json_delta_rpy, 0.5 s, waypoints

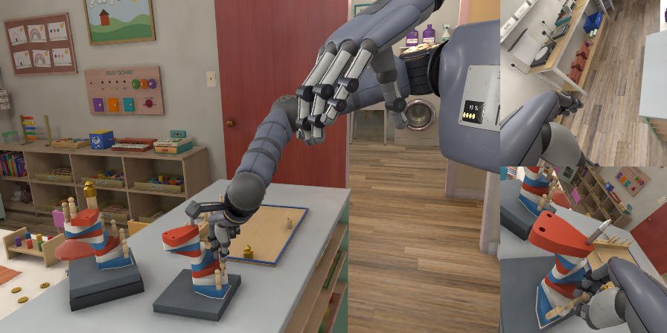R 580 -254 114, 2 -9 -100, 12 -99 10, 3, tips 15 38 124, 24 56 125, 6 56 125, -10 43 56, -22 42 51. L 519 179 466, 0 0 -100, -100 0 0, 96, tips 15 12 123, 21 -106 124, 4 -106 125, -13 -107 122, -28 -104 102. Base. Camera 760 546 541, -30 -92 -26, -95 32 -5

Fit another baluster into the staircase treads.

{"right": {"position": {"x": -0.4, "y": 0.0, "z": 14.2}, "rotation": {"roll": 10.4, "pitch": 1.6, "yaw": 0.1}, "grip": 0.24, "thumb": {"thumb_x": -0.1, "thumb_y": -13.2, "thumb_z": 0.1}, "index": {"index_x": -0.9, "index_y": 14.3, "index_z": 0.1}, "middle": {"middle_x": 0.0, "middle_y": 13.1, "middle_z": 0.1}, "ring": {"ring_x": 0.0, "ring_y": -2.0, "ring_z": 4.0}, "little": {"little_x": 0.0, "little_y": -2.0, "little_z": 3.0}}, "left": {"position": {"x": -0.2, "y": -0.5, "z": 0.1}}}
